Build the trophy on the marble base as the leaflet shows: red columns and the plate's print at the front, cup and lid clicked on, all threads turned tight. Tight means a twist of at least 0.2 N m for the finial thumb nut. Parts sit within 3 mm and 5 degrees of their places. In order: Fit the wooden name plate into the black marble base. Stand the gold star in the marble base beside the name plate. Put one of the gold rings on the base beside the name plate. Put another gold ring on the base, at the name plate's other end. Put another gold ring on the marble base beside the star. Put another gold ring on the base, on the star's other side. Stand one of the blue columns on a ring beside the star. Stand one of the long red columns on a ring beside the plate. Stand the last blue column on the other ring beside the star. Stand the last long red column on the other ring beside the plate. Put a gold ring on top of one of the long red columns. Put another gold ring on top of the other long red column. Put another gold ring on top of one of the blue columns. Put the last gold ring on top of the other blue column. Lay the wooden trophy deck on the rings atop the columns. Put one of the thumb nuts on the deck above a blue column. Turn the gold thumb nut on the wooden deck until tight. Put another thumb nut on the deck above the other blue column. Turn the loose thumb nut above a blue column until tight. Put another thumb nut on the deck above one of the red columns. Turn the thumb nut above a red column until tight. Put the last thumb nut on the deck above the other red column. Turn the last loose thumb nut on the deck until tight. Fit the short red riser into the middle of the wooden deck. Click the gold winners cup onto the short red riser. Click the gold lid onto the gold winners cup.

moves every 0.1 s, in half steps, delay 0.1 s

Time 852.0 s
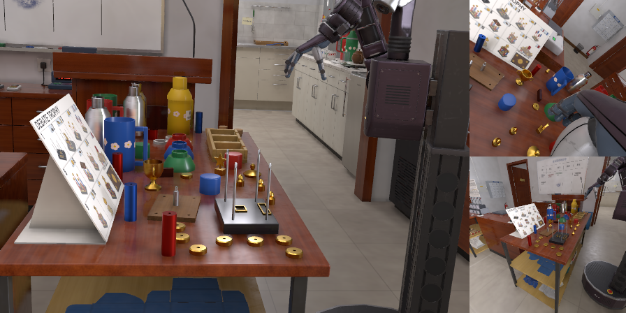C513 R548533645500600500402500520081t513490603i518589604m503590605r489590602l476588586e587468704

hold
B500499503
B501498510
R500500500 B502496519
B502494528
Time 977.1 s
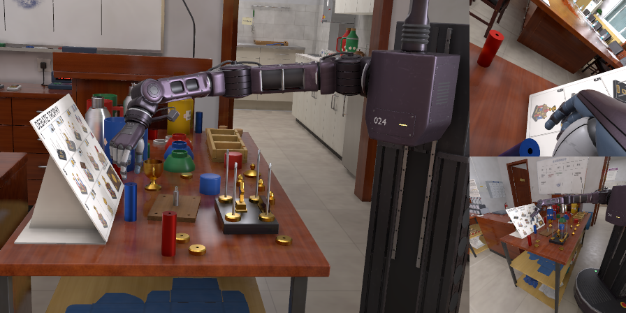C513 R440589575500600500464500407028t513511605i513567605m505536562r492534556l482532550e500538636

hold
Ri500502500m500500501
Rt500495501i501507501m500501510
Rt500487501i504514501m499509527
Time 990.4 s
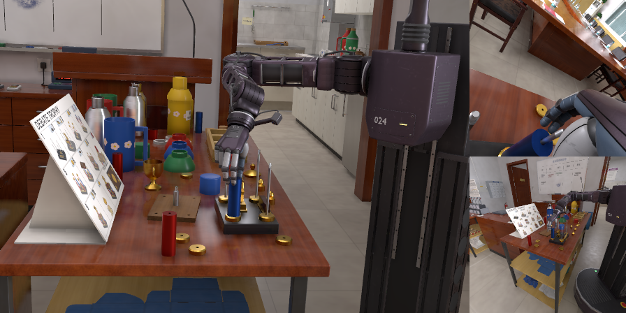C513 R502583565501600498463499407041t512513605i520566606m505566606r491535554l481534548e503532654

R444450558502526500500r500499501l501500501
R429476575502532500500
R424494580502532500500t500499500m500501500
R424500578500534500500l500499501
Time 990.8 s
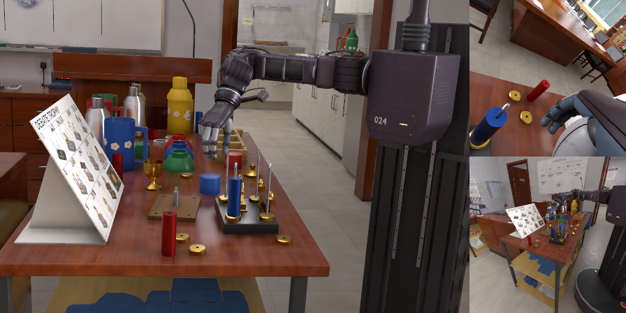C513 R490573578501600499446500416041t512513605i520566606m505566606r491534555l482534549e506529664

R426502578500534502500
R426502578502534502500
R424502578502534502500i500501500
R424502578500534502500
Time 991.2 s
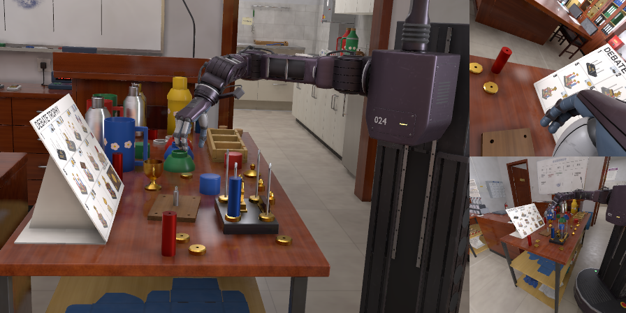C513 R473574595501600499427500431042t512512605i520566606m505567606r491534556l482533550e511529674

R424502578500532500500
R424502578502532500500
R424500578502534502500
R423500576502534502500
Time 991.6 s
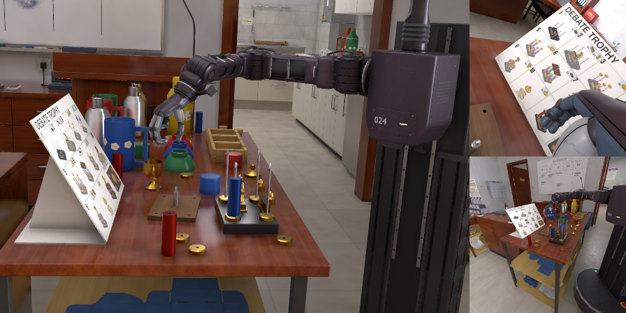C513 R458575609501600499415500448043t512512605i520567606m505567606r491534556l482533550e515530679

R425502576500534502500
R423502576500534502500
R424502578502534502500
R424502578502534502500
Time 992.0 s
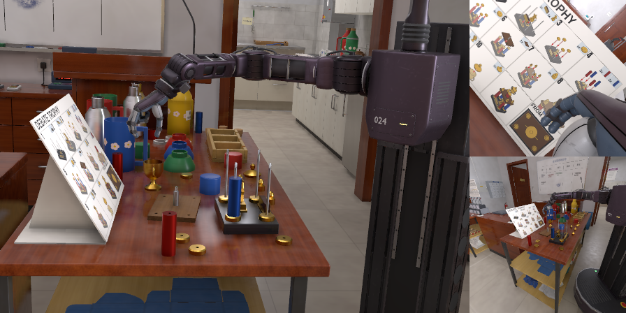C513 R440575628501600499403500474043t512512605i520567606m505567606r491534556l482533550e514530679

R423502576502534502500
R425508576502536502500
R430520569502538502500t500499500m500501500
R449552551502538502500e468508443
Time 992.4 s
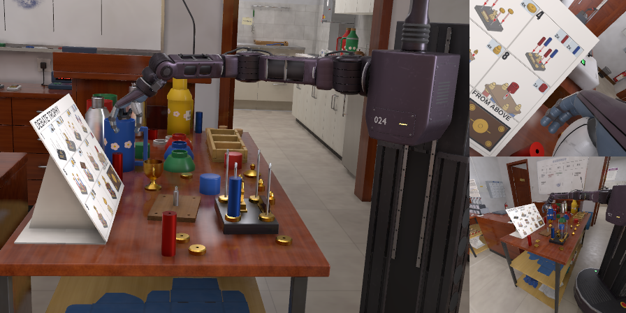C513 R423577645501600499400501499043t512512605i520567606m505567606r491534556l482533550e510530672

R471574528502536502500e475514448
R488552511503522504500e486514468
R498520500
R502502498
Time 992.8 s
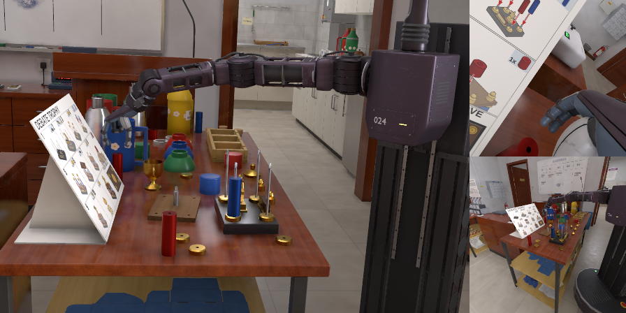C513 R417588651500600500402500520044t512511605i520567606m505568606r491534556l482533550e505533662

hold
R504498497500500500500
R504512497
R502536500
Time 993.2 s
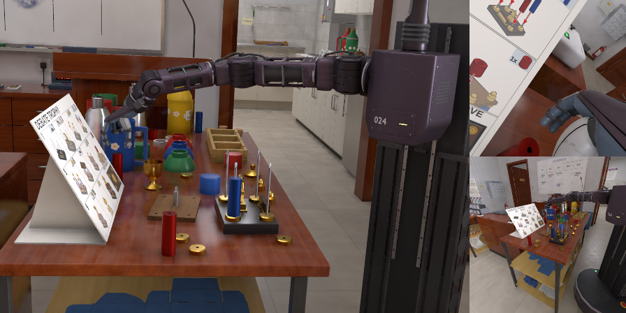C513 R417588651500600500402500520044t512511605i520567606m505568606r491534556l482533550e505533662

R502548500
R502546500
R504532499
hold
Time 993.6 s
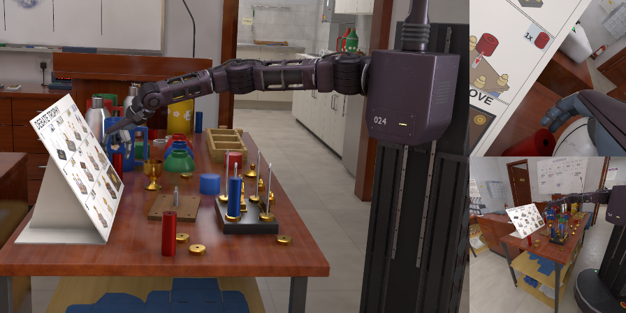C513 R417597651500600500402500519044t512511605i520567606m505568606r491534556l482533550e505537659

hold
hold
Rt500505500i500495500m500494500
hold
Rt500505500i500494500m500494500
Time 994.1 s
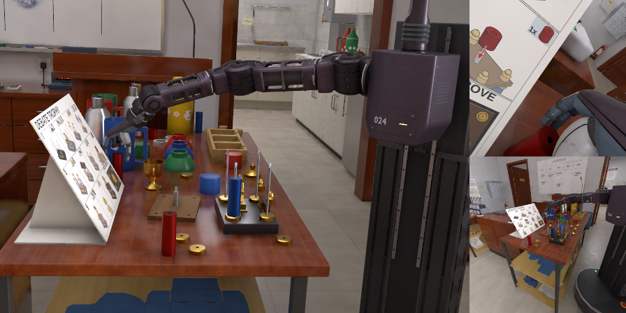C513 R417599651500600500402500519042t512512605i520566606m505566606r491534556l482533550e505538659

Rt500505500i500494500m500494500
Rt500504500i500494500m500494500
Rt500505500i500494500m500494500
Rt500505500i500494500m500494500
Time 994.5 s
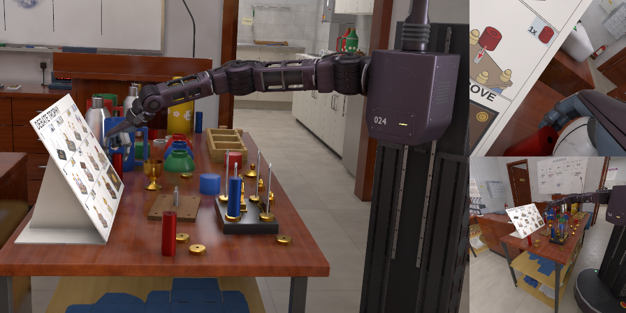C513 R417599651500600500402500519027t512518605i520558606m505558606r491534556l482533550e505538659

Rt500500499i500498500m500496500
Rt501506499i499497499m500498499
Rt501511497i499496498m500497497r500500498l501500498
Rt501515496i499494498m500496497
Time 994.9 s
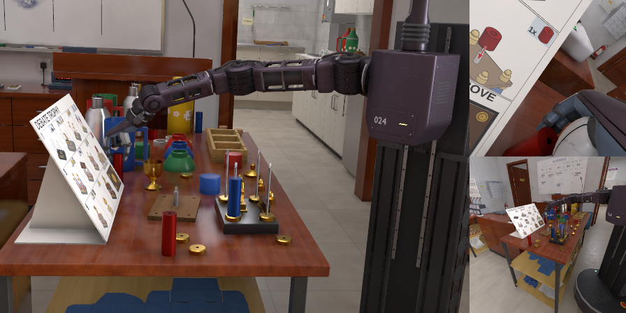C513 R417599651500600500402500520024t512518605i520555606m505554606r491534556l482533550e505538659

Rt501514497m500495498r500500497l501500498
Rt501512497i499493498l501500498
Rm499494498r500500498
Rr500500498l500500498
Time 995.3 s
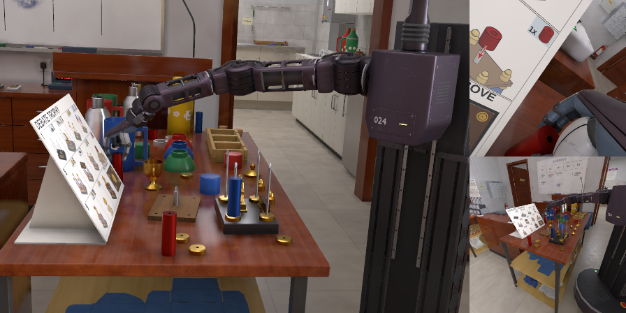C513 R417599651500600500402500519022t512521604i520556605m506555605r491533553l483533548e505538659

hold
Rr500500498l500500498
hold
R504486497500498500500r500501498l500501498
R504472497500496500500
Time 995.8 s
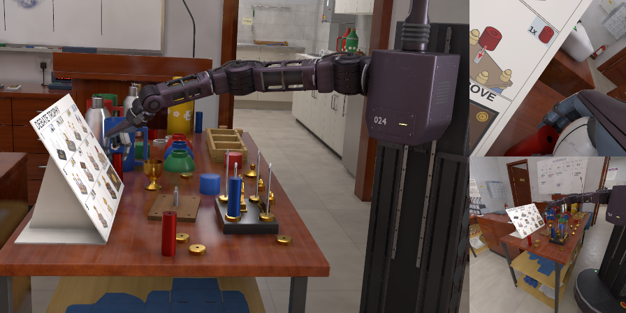C513 R417599651500600500402500519022t512521604i520555605m505555605r492533550l482533545e505538659

R504446499500490500500
R504422499500482500500r500501498l500501499
R504402497500474500500
R507390493500468500500
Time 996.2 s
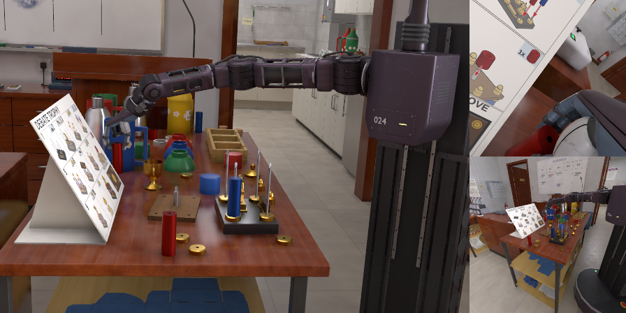C513 R417589650500600500401500512022t512521604i520555605m505554605r492534548l482534543e506534663

R519396474498464500500
R531410451498460500500
R545438428500460500500
R553464410500464500500
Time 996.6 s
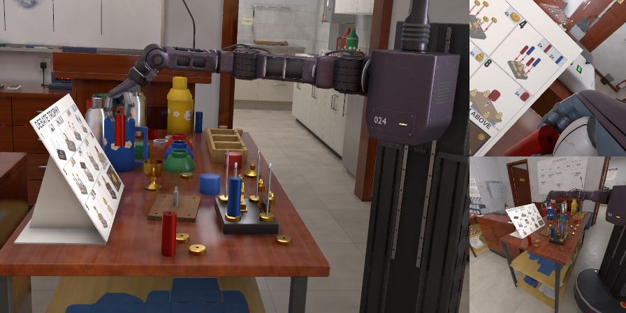C513 R420568645500600500401500486022t512521604i520555605m505554605r492535547l482535543e508528668

R558482401498466500500
R559490398498466498500
R564492400500466498500e502494498
R566492399500466498500e498490492
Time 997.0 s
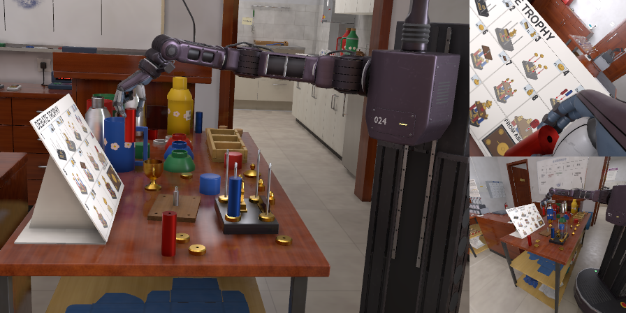C513 R430562629499600500407499464022t512521604i520555605m505554605r492535547l482535543e510528671

R568492403498466498500
R571492406498466498500
R578492411500466498500
R583494416500466498500
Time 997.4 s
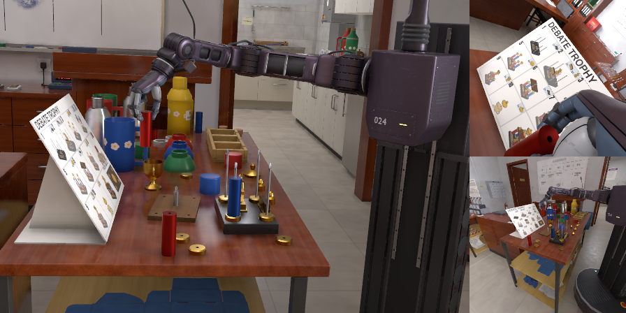C513 R444560609500600499418499442022t512521604i520555605m505554605r492535547l482535543e509526670

R586492422498464498500
R591492427497464496500
R595492436499466496500
R600492441500466498500
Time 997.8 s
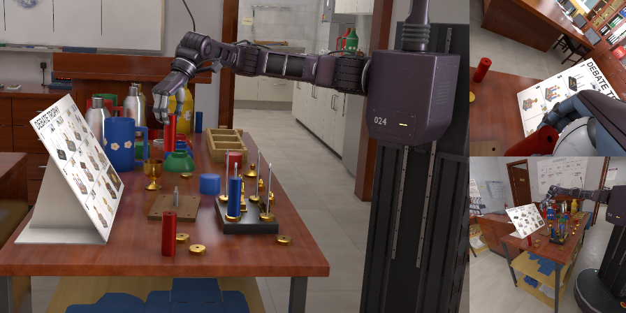C513 R464558590500600499438499421022t512521604i520555605m505554605r492535547l482535543e508526668

R606492446500466498500e499490494
R607492452500466498500
R610490458500466498500
R610490460500466498500
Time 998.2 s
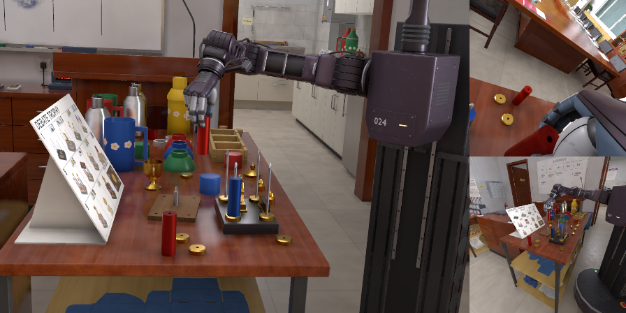C513 R485557580501600499459499409022t512521604i520555605m505554605r492535547l482535543e507524666

R613492461499466496500
R611492462499468496500
R611492462500468498500
R603494463500470498500
